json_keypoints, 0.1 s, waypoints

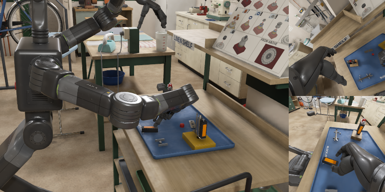R 457 -169 53, -49 13 -86, 25 97 0, 21, tips 15 22 124, 15 72 125, 7 43 74, -10 40 66, -21 39 60. L 498 47 425, 0 0 -100, -100 0 0, 96, tips 15 12 123, 21 -106 124, 4 -106 125, -13 -107 122, -28 -104 102. Base. Camera 82 -1329 638, 25 90 -36, 96 -27 1
{"right": {"points": [515.3, -184.2, 156.4, 451.8, -189.0, 52.6, 461.9, -149.3, 52.7], "thumb": [15.2, 21.7, 123.8], "index": [15.4, 72.1, 124.9], "middle": [6.5, 43.1, 74.0], "ring": [-10.0, 40.3, 66.1], "little": [-21.4, 38.9, 59.9]}, "left": {"points": [498.2, 46.8, 545.4, 439.7, 47.0, 425.6, 555.7, 47.1, 425.1], "thumb": [15.1, 12.0, 123.1], "index": [21.1, -105.7, 124.2], "middle": [4.0, -106.2, 125.3], "ring": [-12.5, -106.9, 121.5], "little": [-28.1, -104.4, 102.2]}, "base": [0.0, 0.0, 0.000]}

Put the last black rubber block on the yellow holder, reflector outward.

{"right": {"points": [516.6, -183.5, 135.3, 452.8, -187.5, 31.7, 463.4, -148.0, 31.7], "thumb": [15.3, 21.4, 123.9], "index": [15.4, 72.3, 125.0], "middle": [6.5, 43.1, 74.1], "ring": [-10.1, 40.4, 66.1], "little": [-21.2, 38.9, 60.0]}, "left": {"points": [497.7, 46.7, 545.4, 439.4, 46.8, 425.6, 555.4, 46.9, 425.3]}, "base": [-0.3, -0.3, 0.000]}
